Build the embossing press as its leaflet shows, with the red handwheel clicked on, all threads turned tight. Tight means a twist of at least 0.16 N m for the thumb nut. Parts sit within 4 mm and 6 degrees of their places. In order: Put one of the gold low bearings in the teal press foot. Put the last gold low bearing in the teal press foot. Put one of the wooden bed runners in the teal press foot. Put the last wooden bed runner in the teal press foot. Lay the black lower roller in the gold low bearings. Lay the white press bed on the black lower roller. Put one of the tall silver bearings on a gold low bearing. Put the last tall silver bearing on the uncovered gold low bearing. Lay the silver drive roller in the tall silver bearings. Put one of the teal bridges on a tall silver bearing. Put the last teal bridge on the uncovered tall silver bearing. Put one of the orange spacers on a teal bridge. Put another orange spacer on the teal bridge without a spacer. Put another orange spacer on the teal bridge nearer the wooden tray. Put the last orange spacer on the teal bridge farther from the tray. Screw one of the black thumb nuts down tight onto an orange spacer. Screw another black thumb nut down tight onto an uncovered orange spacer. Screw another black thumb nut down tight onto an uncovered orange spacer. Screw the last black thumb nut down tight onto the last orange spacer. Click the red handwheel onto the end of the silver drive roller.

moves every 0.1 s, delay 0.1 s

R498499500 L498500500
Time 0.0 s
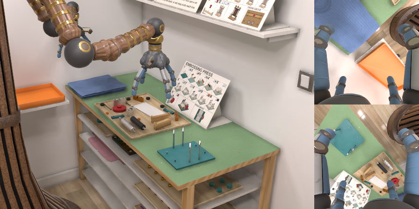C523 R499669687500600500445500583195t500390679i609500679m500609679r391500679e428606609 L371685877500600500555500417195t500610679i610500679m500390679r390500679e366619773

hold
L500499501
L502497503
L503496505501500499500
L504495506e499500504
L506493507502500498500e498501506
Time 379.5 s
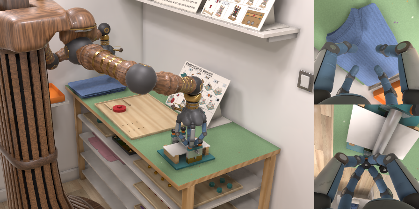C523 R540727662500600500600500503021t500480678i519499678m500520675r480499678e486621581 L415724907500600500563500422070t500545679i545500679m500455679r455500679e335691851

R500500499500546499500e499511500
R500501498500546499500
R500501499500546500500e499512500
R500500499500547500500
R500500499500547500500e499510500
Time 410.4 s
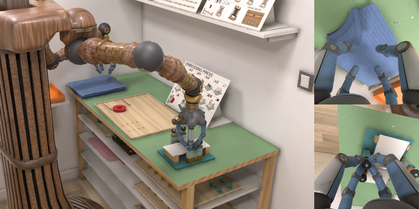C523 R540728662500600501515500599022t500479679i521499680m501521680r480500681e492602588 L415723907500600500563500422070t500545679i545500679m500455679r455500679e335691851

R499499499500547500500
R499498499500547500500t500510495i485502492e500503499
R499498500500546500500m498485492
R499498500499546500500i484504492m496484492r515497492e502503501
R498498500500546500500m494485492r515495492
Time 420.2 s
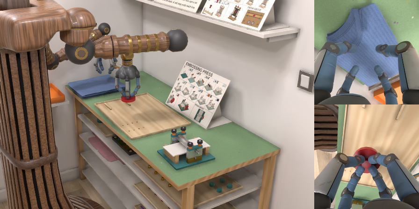C523 R462718787500600502600500499021t500480679i519500678m500520678r479500679e523618707 L415724907500600500563500422070t500545679i545500679m500455679r455500679e335691851

R513487478499506500500
R506493489
hold
R500499499
hold
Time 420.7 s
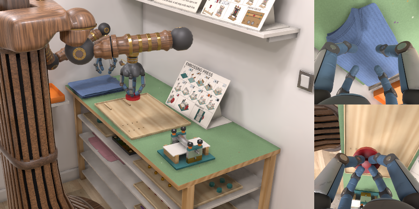C523 R468712777500600501599500489021t500480679i519500678m500520678r479500679e527614695 L415724907500600500563500422070t500545679i545500679m500455679r455500679e335691851

hold
B499493500
B498482500
B496469500
Ri484500492m499483491r518499490 B494458500
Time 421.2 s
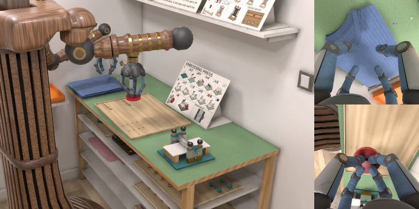C523 R469712775500600500599500489021t500480679i519500678m500520678r479500679e528613692 L416724905500600500563499422070t500545679i545500679m500455679r455500679e337691848

B493449500
B492443500
B492440500
B492440500
B492442500
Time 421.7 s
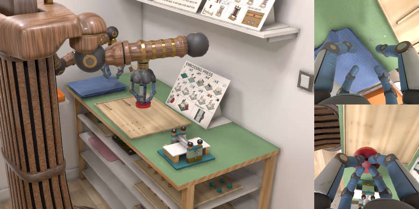C523 R485712748500600500599500489021t500480679i519500679m500520678r479500679e543613666 L432723879500600500563500422070t500545679i545500679m500455679r455500679e352691823

B493447500
B494455500
B495465500
B497477500
B499490500
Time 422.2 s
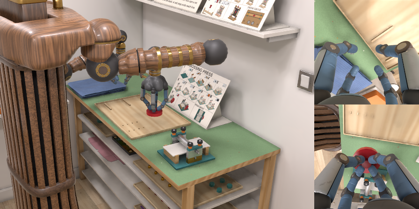C523 R499712725500600501599501489021t500480679i519500679m500520678r479500679e557614643 L446723855500600500563501422070t500545679i545500679m500455679r455500679e366691799

hold
hold
hold
hold
hold
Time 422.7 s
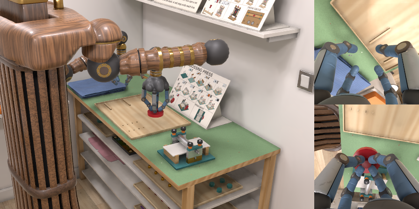C523 R500712724500600500599500489021t500480679i519500679m500520678r479500679e559613641 L446724854500600500563500422070t500545679i545500679m500455679r455500679e367691797

hold
hold
hold
hold
R506498489503501502500 L505498489500502500500e499497503
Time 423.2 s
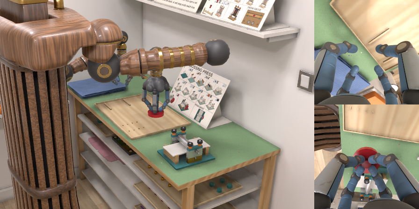C523 R500712723500600500599500489021t500480679i519500679m500520678r479500679e559613641 L447724853500600500563500422070t500545679i545500679m500455679r455500679e367691797

R514497479507501505500e508503453 L510497478500503500500e498496503
R520496470510501508500e508499435 L515496469500505500500e500497502
R522496466511502509500e504503424 L518496463500506500500e501496503
R523497466511502509500e498512419 L520497461500507500500e499490507
R522497467511502508500e492517420 L520497461500507500500e497482513
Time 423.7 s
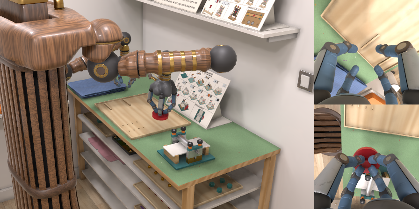C523 R508711712490599514599512488021t500480679i519500679m500520678r479500679e562614614 L453723841500600501557501418070t500545679i545500679m500455679r455500679e366690798

R522496468511502508500e485518421 L520497461499507500500e497475518
R522497467511502509500t499512493i484499491m499483491e478520422 L521497459499507499500e500470520
R524497466512502509500e472522425 L522496458499508499500e504465522
R524498465512502509500e466526429 L523496456498508499500e510460523
R524499464512502509500e461530435 L523496454498508500500e516454524
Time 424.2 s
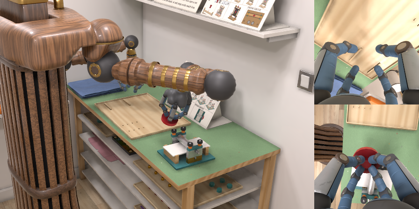C523 R520709695475590535595530489021t500480678i519500678m500521678r479500679e552624569 L465722819500600502545502411070t500545679i545500679m500455679r455500679e364676807

R526499463513502509500e456534441 L524496453499508500500e524460519
R526500462514502509500e453539448 L525496450498509499500e531480509
R526500461514503509500 L526496448498510499500e536497501
R526501462513502509500 L527496449499510499500e540502497
R526502463513502509500 L527497449499509499500e542502495
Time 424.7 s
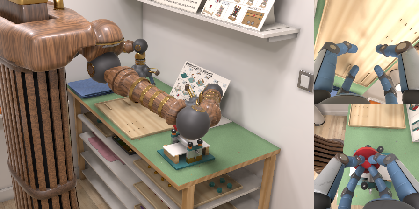C523 R535708675463572558587549495021t500480678i519500678m499521678r479500679e526643536 L479720792500600501529501404070t500545679i545500679m500455679r455500679e378661815

R525503463514502509500 L526498449499509500500e544502493
R524503463514502508500 L526497449499509500500e546502491
R524503464513502508500 L526496449499509499500e545501489
R524505465513502508500 L525497449499509499500e546500486
R523508467514501508500 L525498450500509500500e548499483
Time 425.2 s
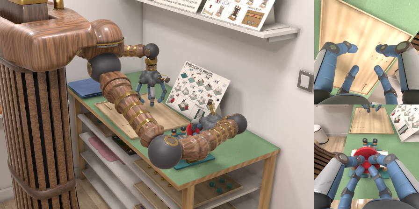C523 R549709654456547577578562507021t500480678i519500678m499521678r479500679e505663528 L495719763500600500512500401070t500545679i545500679m500455679r455500679e403661811

R520513472514501509500t499512494r519500489 L526498450500509500500e548500480
R514522480513501508500 L526498449499509499500e546499478
R507528490512500507500 L525498449499509499500e545497476
R500529500509500505500 L525498449500510499500e545497473
R496528506506500503500 L525498450500510499500e544497470
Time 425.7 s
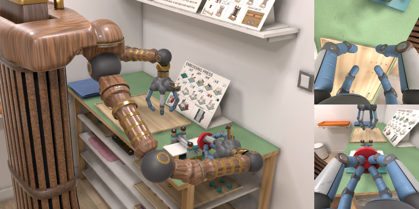C523 R560717640454517587568569523021t500480679i519500678m500521678r479500679e500680535 L510718734499600500494500400070t500545679i545500679m500455679r455500679e430660799

R495527508504499503500 L524499450499509499500e542496468
R494525509504499503500 L523499454499508499500e537495469
R494525509504500502500 L519499462500507499500e530496472
R494524508504500502500 L514500469500506499500e523498476
R495522508503500502500t499512493i485498491 L512503473499505499500e518500479
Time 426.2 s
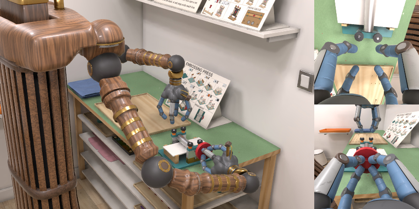C523 R558731644453505588564570530021t500480679i519500678m500521678r479500679e500692545 L523718710499600501478500402070t500545679i545500679m500455679r455500679e452657782

R495517506502500501500t499512493 L510508479499504499500e514502482
R496508503t499512494 L506516487e507507487
R498500501500500500500t499512494 L502522493500501499500e502511491
Rt499512494i485499492 L499524498e498512495
Rt499512494 L498524500e497512497
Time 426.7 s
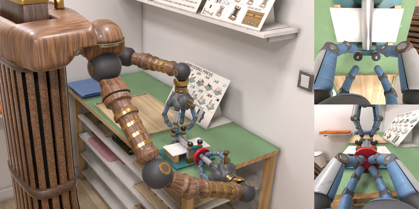C523 R557740646453500588563571533021t500480678i519500678m500521678r479500678e501696550 L529723698499600501472500404070t500545679i545500679m500455679r455500679e458659774

R499499500t499512494 L499522501e497511497
Rt499512494 L498517500e498509497
Rt499512494 L499507500e499504498
Rt499512494 Le500501499
Rt499512494 L498499500
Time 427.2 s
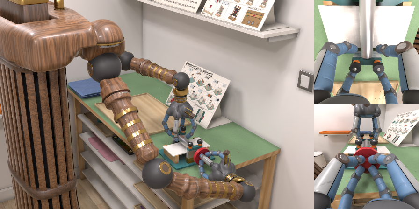C523 R557740646453500588562571533021t500480679i519500678m500521678r479500678e501696550 L529735698500600501471500404070t500545679i545500679m500455679r455500679e457664773

Rt499512494
Rt499512493
Rt499512493
R498498501t499512494
Rt499512494
Rt499512494
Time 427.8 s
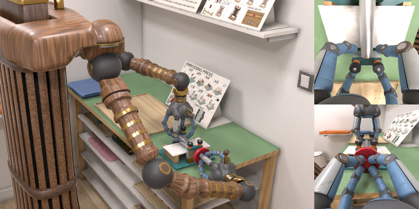C523 R557740646453500588562571533021t500480679i519500678m500521678r479500678e501696550 L529735698500600500471500404070t500545679i545500679m500455679r455500679e457664773

Rt499512494
Rt499512494r519499490
Rt499512493m499484491
R497498503t498512493 L498499500500506500500
R495497507t498512493 L499499500500514500500
R494498508t498512493 L499499499500525500500e504491500
R494498508t498512493 L500499498500535500500
R495498507t498512493 L500499498500540500500e507486500
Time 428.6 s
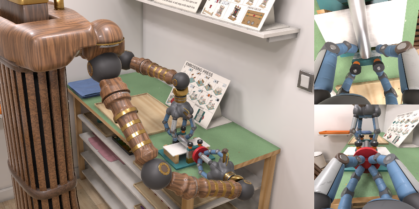C523 R555739649453500588562571533021t500480678i519500678m500521678r479500679e500697550 L529735697500600500451500413070t500545679i545500679m500455679r455500679e457662773

R495499507t498512493 L499499496499542500500
Rt498512494 L499499495499544500500i500505500e506488499
Rt498512494 L496500497500544501500i502513501e507486498
R496498505t498512494 L494501500501544501500t500496499i506520503e506488498
Rt498512493 L494502499500543501500t500492498i509527505e506490497
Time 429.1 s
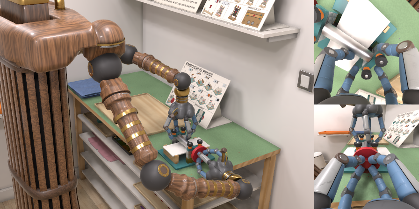C523 R554740650453500588562571533021t500480678i519500678m500521678r479500679e499698550 L531735695501600500404501474077t500551680i538479674m500454679r455500679e461655773

Rt498512493 L494504499500536502500t500488497i514532507
Rt498512493i486499492r519499489 L495506500501526502500t500484496i520533509
Rt498512494 L500506501502515501500t500490497i514512505m500501500r501500500
Rt498511494 Lt500496499i501495501r500499500
Rt498511494 Li496491500r500499500
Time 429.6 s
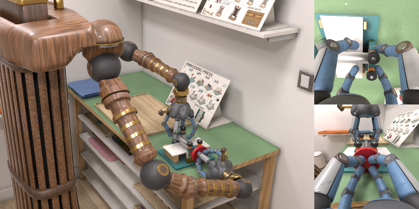C523 R554740650453500588563571533020t500481678i519500678m500521678r479500678e499698550 L530735695500600500404500528071t500546679i549510680m500455679r455500679e461651774

Rt498511494 Lt500497500i496492499r500499500
Rt498511494 Li497496499
R496496504t498511494 Lt500496499
R497494502t498511494 Lr501498500
R498498502t498511494
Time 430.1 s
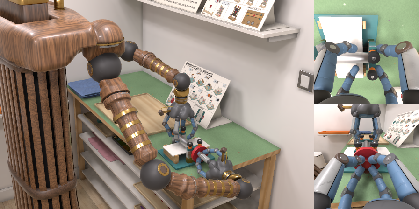C523 R554739650453500588562571533021t500481678i519500678m500521678r479500678e499697550 L530735695500600500404500529071t500546679i546500679m500455679r454501679e462651773

R498504502t498511494
R499503503t498512494m499484492
R500497504t498512494
R497497502t498512494
R493500500t498512494 Lt500496499r501498499
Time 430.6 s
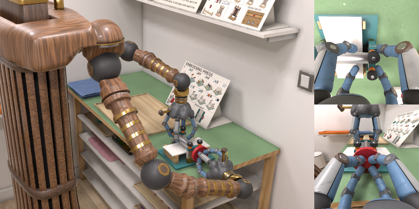C523 R555739651453500588562571533021t500481678i519500678m500521678r479500678e500698551 L530735695500600500404500529070t500545679i545500679m500455679r455500679e462651773

R496501501t498511494
R501500504t498511494
R499498503t498512494 Lr502498500
R494495501t498512494
R494496502t498511494
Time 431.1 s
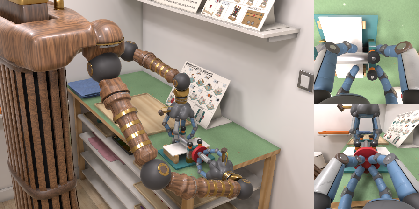C523 R555740650453500588562571533021t500481678i519500678m500521678r479500678e499698551 L530735695500600500404500529070t500545679i545500679m500455679r454500679e462651773

R496499505t498511494
R499500504t498512494
Rt498512494 Lt500498499
Rt498512494
R499499500t498512494
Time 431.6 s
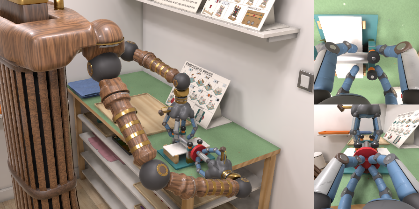C523 R554739652453500588562571533021t500480679i519500678m500521678r479500678e498698551 L530735695500600500404500529069t500544679i545500679m500455679r455499679e462651773

Rt498512494 Lt500499499
R497499503t498512494i486500493 Lr501499499
R496499506t498512494
R495499507t498512494e503499502
R495499506t498512493e504499501 L500498499r501499500
R495499507t498512493m499483491 L500498498
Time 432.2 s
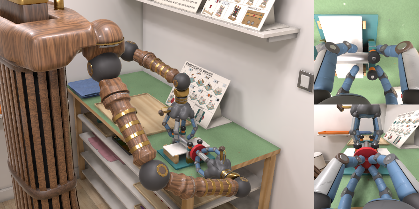C523 R553739653453500588562571533021t500481679i520500678m500521678r479500678e498698551 L530735695500600501404500529070t500545678i545500679m500455679r455500679e462651773

R494499509t498512493 L500499497
R492499511t498512494 Lt500497500
R491499513i483500491m500482491r518500491 L500499497
R492499513 Lr503496499
L499499496t500495499r503495499
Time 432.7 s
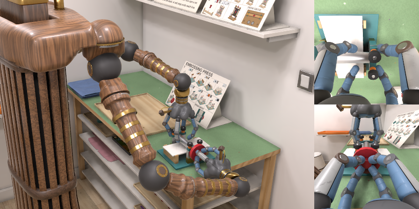C523 R553739653453500589563571533020t500481678i519500678m500521678r479500678e498699550 L531735695500600501405499530072t500547679i545500679m500455679r454502679e463651773

hold
Lt500494499r503494499
L499499497t500494498r504494499
R493499510 L499499498t500494498r504494499
R495499507 L499499499t500494498r504494499
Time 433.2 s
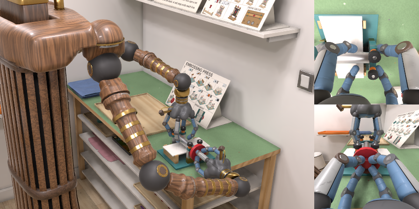C523 R553739653453500588562571533020t500481678i519500678m500521678r479500678e498698551 L531735695499600501405499530071t500546679i545500679m500455679r454501679e462651773

R497499503 L498499500
R499499500 L498499500
R501499497500500500500 L499499500r503496499
R502499494
R502499494 Lt500499500r501499500
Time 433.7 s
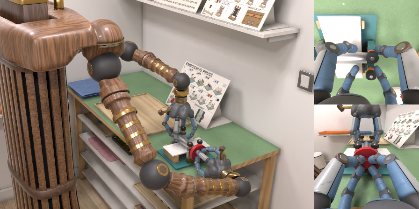C523 R553739653453500588562571534021t500480679i519500678m500521679r479500679e499698551 L530735696500600500404500529067t500541678i545500679m500455679r457497678e462651774

Lt500501500
Lr501500500
Lt500501501r500501500
Rt500510495i486500492m500485492r516500492 L499499500t500501501
R499499500t500504498i494500497m500494497r507500497 L496498504t500502501r500501500
R497499503t500499500i501500500m500501500r499500500 L494497508r500501500
R497499503i501500500r499500500 L495485508e497491508
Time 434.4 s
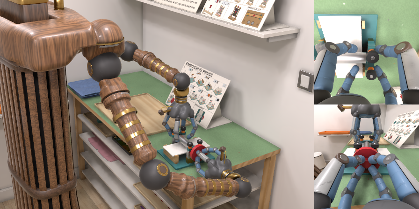C523 R553739652453500588562571534021t500480679i520500679m500521679r479500679e499699551 L530735696500600500404500529069t500543679i545500679m500455679r456498679e461651774

Rt500498500i501500500m500502500r498500500 L496471505r499501500e501483506
R501499495t500498500i502500500m500502500r498500500 L495462503r499501500e501481506
R506498487t500496500i505500500m500505500r495500500 L493458504e500480507
R509489481495500497500t500493500i508500500m500506500r494500500 L483463512e492484515
R510477479489500494500e508471475 L470471520e481487525
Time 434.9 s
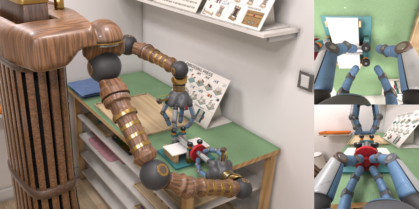C523 R555739650453500588562571534028t500476679i523500679m500524679r475500679e499698551 L527719699501600500404501529070t500544679i545500679m500455679r455500679e460643779

R508463481484500491500i504500500e508457464 L462477525e475490530
R505453486479500489500 L461481526e473492529
R504450489477500488500 L468486522e477496522
R504451490478500488500 L477490516e483495516
R504458492482500490500 L486495509e491498508
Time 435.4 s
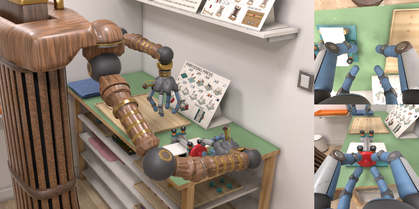C523 R559723641455532584573567514039t500470679i529500679m500529679r471500679e502672531 L511708710501600500404501529070t500544679i545500679m500455679r455500679e446637795

R503469494487500493500 L494498504e498499502
R501481496492500496500 L498499501e501501499
R499492499497500498500 Le502502498
hold
hold
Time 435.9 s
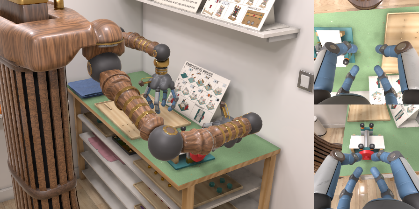C523 R561707638462559571582557496039t500470679i529500679m500529679r471500679e506651524 L507706714500600500404500529070t500544679i545500679m500455679r455500679e444637797

hold
hold
hold
hold
hold
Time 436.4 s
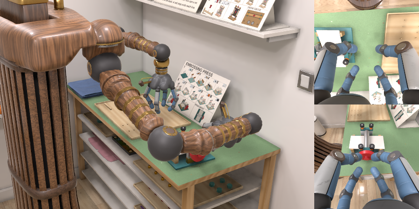C523 R561707638462559571582557497039t500470679i529500679m500529679r471500679e506652524 L506706714500600500404500529070t500544679i545500679m500455679r455500679e444637797

hold
hold
hold
hold
hold
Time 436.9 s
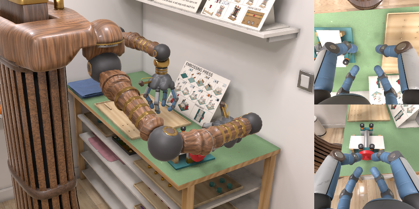C523 R561707638462559571582557497039t500470679i529500679m500529679r471500679e506652524 L506706714500600500404500529070t500544679i545500679m500455679r455500679e444637797

done
